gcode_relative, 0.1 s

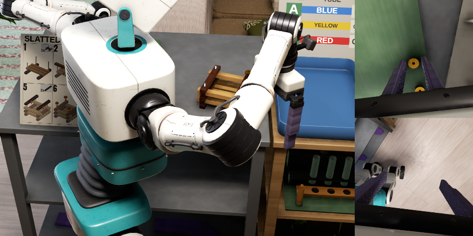R 294 -329 1186, 0 0 -100, 0 -100 0, 128. L 192 549 846, 0 0 -100, -35 -94 0, 36. Base. Camera -392 -1202 2033, 36 71 -60, 89 -45 0

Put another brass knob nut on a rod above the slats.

T2 G91 G1 X0.0 Y0.0 Z0.0 A0.2 B0.0 C-0.2 S0.0
